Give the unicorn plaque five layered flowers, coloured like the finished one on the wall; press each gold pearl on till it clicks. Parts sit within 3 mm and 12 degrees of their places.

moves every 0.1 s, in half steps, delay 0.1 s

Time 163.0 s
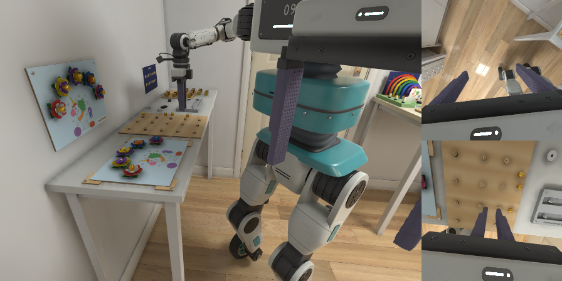C526 R474576474500600499512501599022e531497525 L533541293500600500447500585128e604453278

R512530555
R505530525
R502518508500500500500
hold
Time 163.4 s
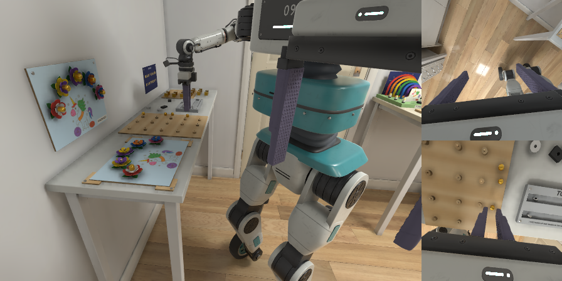C526 R476583484500600500511500599022e537496525 L533541293500600500447500585128e604454278

R500500500
hold
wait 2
R498516499
R498528499
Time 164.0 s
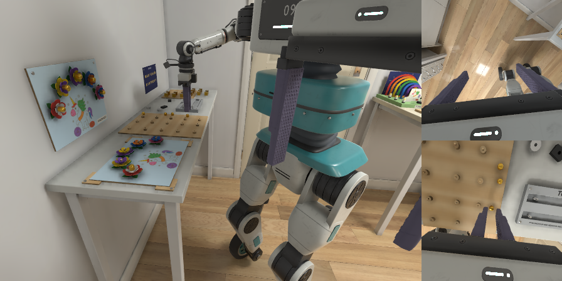C526 R476583484500600500511500599022e536496525 L533541293500600500447500585128e604454278

R498528499
R500520500e494508498
R500510500
hold
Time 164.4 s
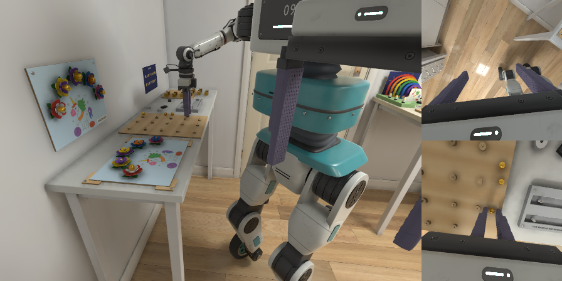C526 R476588484500600500511500599022e534497525 L533541293500600500447500585128e604454278

R500500500
R500500500500500500485
hold
hold
hold
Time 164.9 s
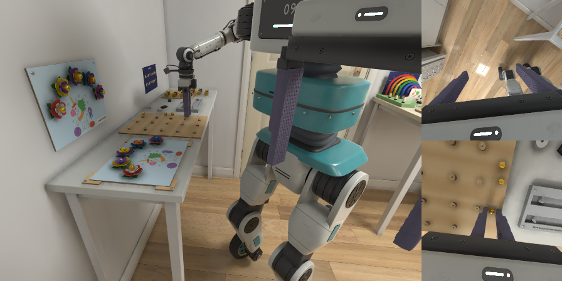C526 R476589484500600500511500599014e534497525 L533541293500600500447500585128e604454278

hold
hold
R500496500
R500484500
R499468497
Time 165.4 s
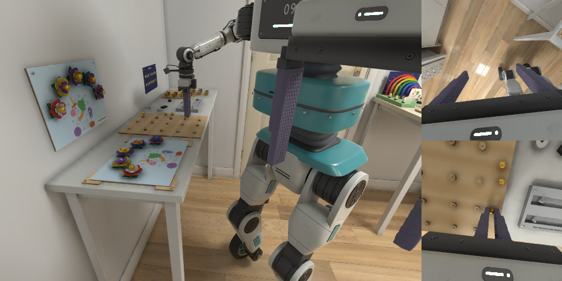C526 R476588484500600500511500599013e535497525 L533541293500600500447500585128e604454278

R492450476
R482442450500502500500e467504500
R472458425500504500500e429506495
R467482407500504500500e397504486
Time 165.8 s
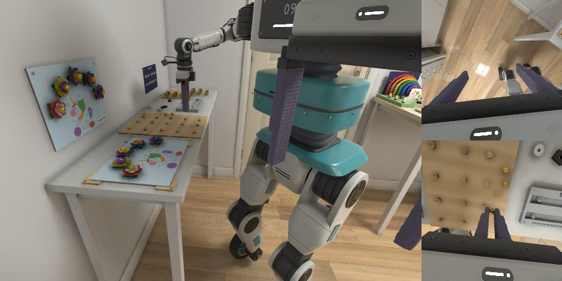C526 R473577477500600500512500599013e527497524 L533541293500600500447500585128e604453278

R466496402
R464500401500504500500
R464500401
R465500399497504501500
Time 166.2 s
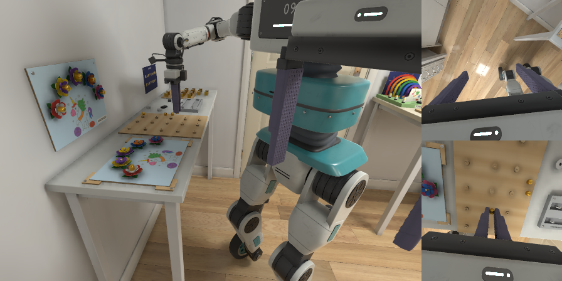C526 R466576458500600501514499599013e507496519 L533541293500600500447500585128e604453278

R465500399497504501500
R465500399499504502500
R464500401499504502500
R466500402e422484414 Le500500500
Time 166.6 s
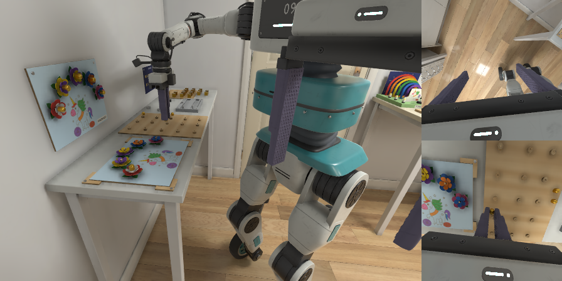C526 R458576436500600501517499598013e483493505 L533541293500600500447500585128e604453278

R466500402498504499500
R464498401
R465500399499504502500
R465500399
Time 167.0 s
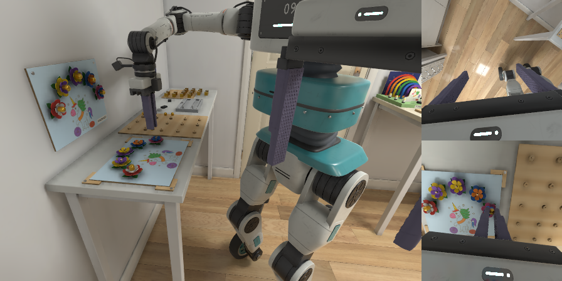C526 R451576414501600501520499598013e467491484 L533541293500600500447500585128e604453278

R466500402499504502500
R464500401
R466506405497504501500e481504404
R468514413e489506410 Le501502498
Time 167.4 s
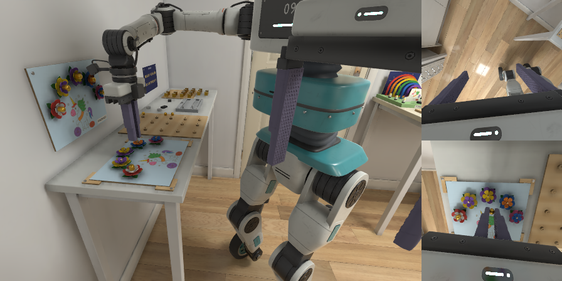C526 R443576392500600501523499597013e459491462 L533541293500600500447500585128e604453278

R479524441499502502500
R488528471
R494516491
hold
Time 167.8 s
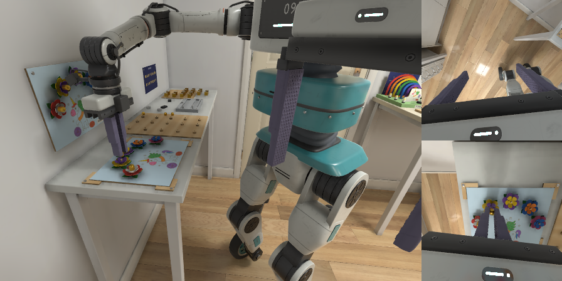C526 R438581378500600501525499597013e458493447 L533541293500600500447500585128e604453278

hold
R500500500
hold
R500502500
R501506498
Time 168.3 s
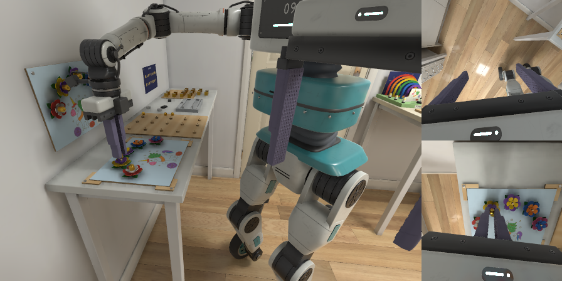C526 R438581378500600500525500597013e458494447 L533541293500600500447500585128e604453278

R501508498
R500508500
R499508502
R500508500500500500510
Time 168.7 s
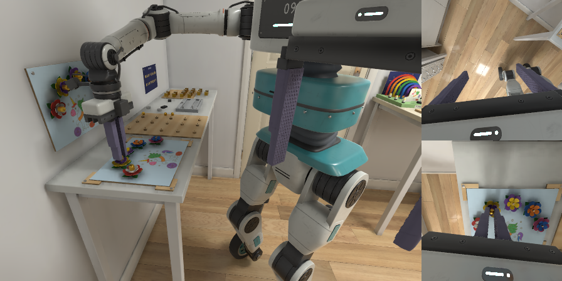C526 R438583377500600500525500597013e458494447 L533541293500600500447500585128e604453278

R500506500500500500509
hold
hold
hold
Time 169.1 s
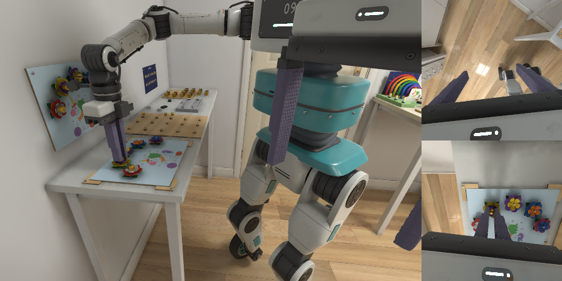C526 R438584377500600500525500597022e458495447 L533541293500600500447500585128e604453278

hold
R500498500
R500486500
R500476500500500500478
R500482500
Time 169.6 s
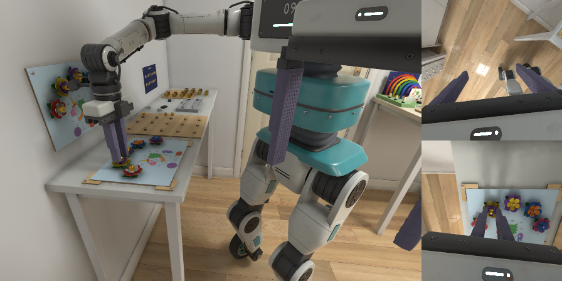C526 R438582378500600500525500597012e458494447 L533541293500600500447500585128e604453278

hold
hold
R498502499
R500508500
R500516500
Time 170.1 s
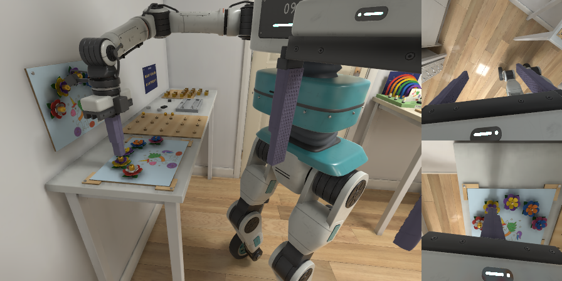C526 R438581378500600500525500597000e458494447 L533541293500600500447500585128e604453278

R500520500
R500524500
R500532500
R501540503
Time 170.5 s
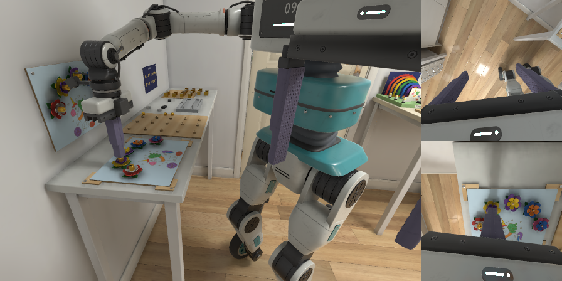C526 R438582377499600500525500597000e458495447 L533541293500600500447500585128e604453278

hold
R501540503
hold
hold
R501522503
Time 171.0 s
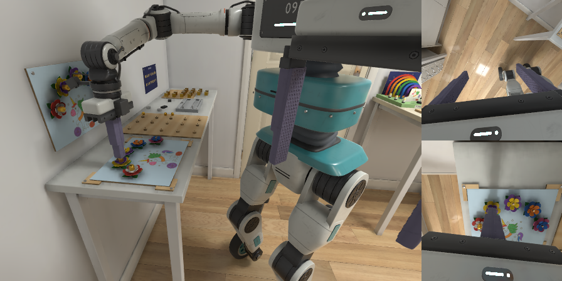C526 R438582377499600500525500597000e458495447 L534541293500600500447500585128e604453278

R501504506501498498522
R506480528
R509458556
R515462581497498501500
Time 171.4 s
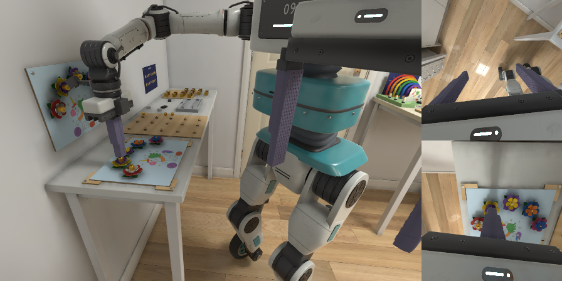C526 R438580381500600501524500597019e458492454 L533541293500600500447500585128e604454278

R517484596500496500500
R517498603501496498500
R517500606501496498500
R519502607501496498500e539494594
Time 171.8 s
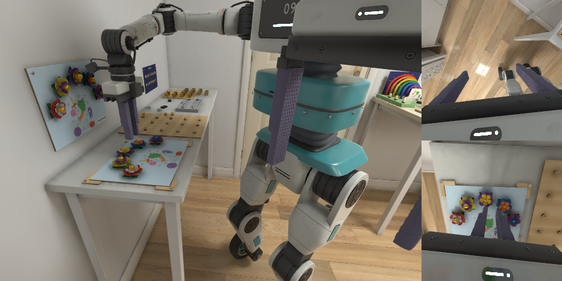C526 R442576403500600500522501598022e463491476 L533541293500600500447500585128e604454278

R518502605501496498500
R517500603501496498500
R518500605503496499500
R518500605502496501500
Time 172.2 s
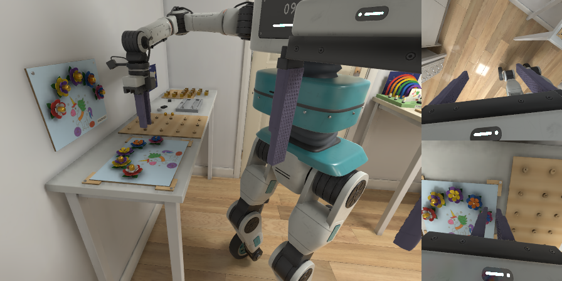C526 R446576426500600500519500598022e475492497 L533541293500600500447500585128e604454278

R518502605500496500500
R517502606501496498500
R518500605501496498500
R518500605
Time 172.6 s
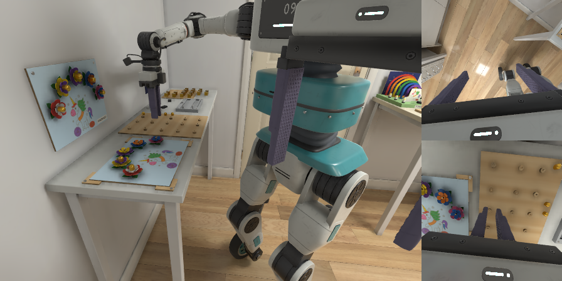C526 R450576449500600499515501599022e494494513 L533541293500600500447500585128e604454278

R518500605503496499500
R518502605e584516535
R517504603502496501500
R517512599500496500500
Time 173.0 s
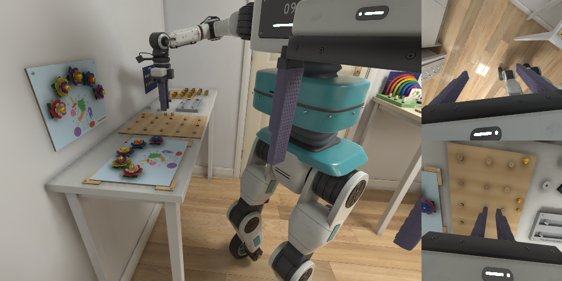C526 R454576470500600500513500599022e509497520 L533541293500600500447500585128e604453278

R515522591
R509530560503498499500
R503532528
R501520510
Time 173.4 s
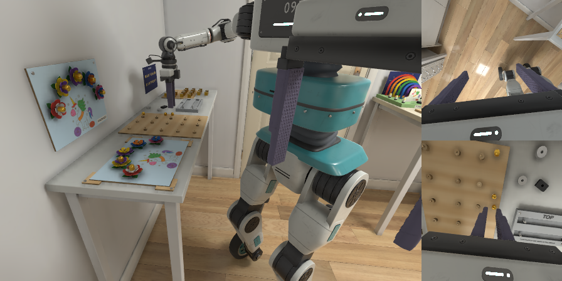C526 R457581489500600500511500599022e522497523 L533541293500600500447500585128e604453278

R501506503500500500500
hold
hold
hold
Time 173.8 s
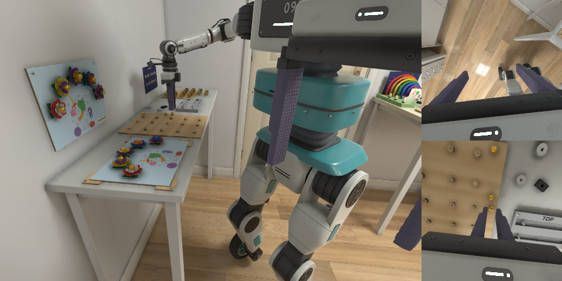C526 R457583490500600500511500599022e522497523 L533541293500600500447500585128e604453278

hold
R499514497
R498528496e489504498
R498528499e494508498
R498518499e494504498
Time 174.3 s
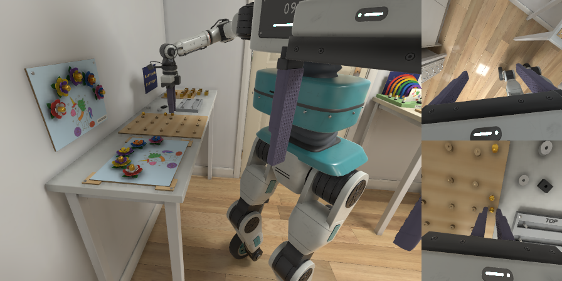C526 R457587489500600500511500599022e520498523 L533541293500600500447500585128e604453278

R500510500
R502504501
hold
R500500500500500500485
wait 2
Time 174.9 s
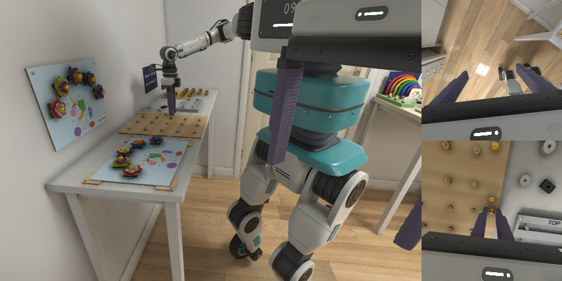C526 R457588489500600500511500599022e520498523 L533541293500600500447500585128e604453278

hold
hold
hold
R500498500
R500484500
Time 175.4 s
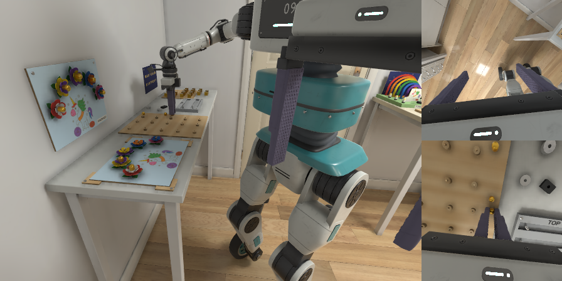C526 R457588489500600500511500599013e520498523 L533541293500600500447500585128e604453278

R498468496
R494450477500502500500
R490442453500504500500
R484458425500504500500
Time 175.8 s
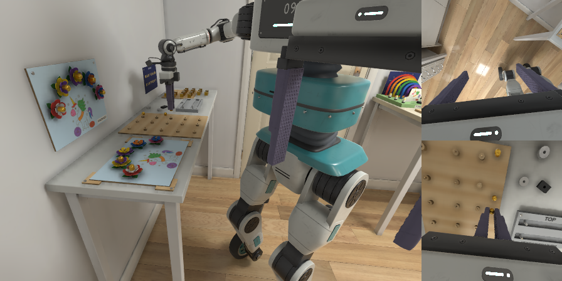C526 R456580486500600500512500599013e520497523 L533541293500600500447500585128e604453278

R479482408500506500500
R477494399500506500500
R478500398498506499500
R477500399498506499500
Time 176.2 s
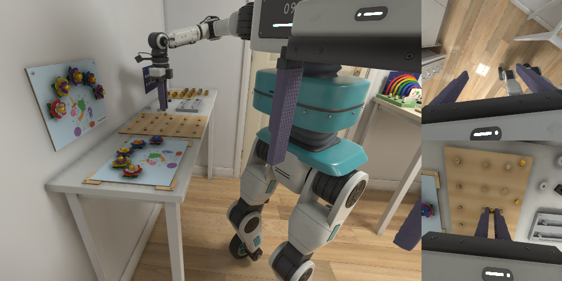C526 R451576462500600501516499599013e501495517 L533541293500600500447500585128e604453278

R477500399500506500500
R477500399499506502500
R477500399497508501500
R477500399497506501500e427484429 Le500500500
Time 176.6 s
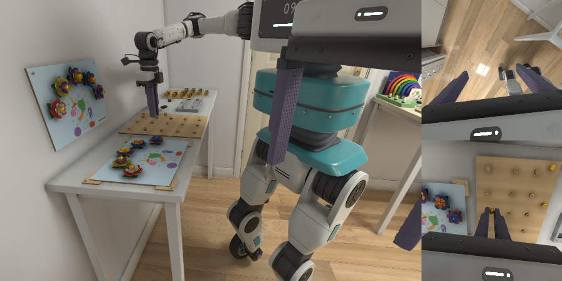C526 R446576440500600500522500598013e482493504 L533541293500600500447500585128e604453278

R477500399499506502500
R477498399499506502500
R478500400500506500500
R477500399500506500500
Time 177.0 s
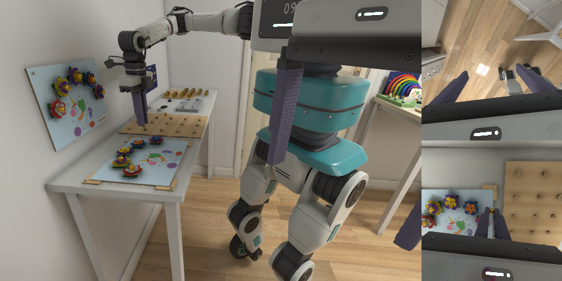C526 R441576418500600501526499596013e467490485 L533541293500600500447500585128e604453278

R477502399499506502500
R479508403497506501500
R480514413497506501500
R486522441
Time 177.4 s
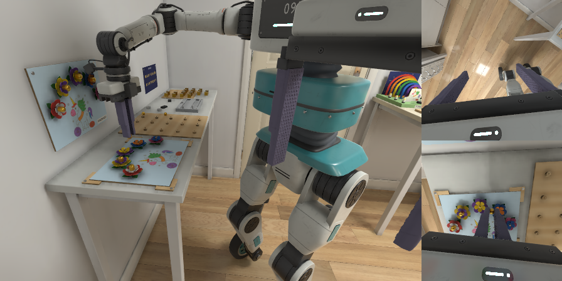C526 R436578397501600500531499595013e460491465 L533541293500600500447500585128e604453278

R492526471
R497516491
hold
R500500500
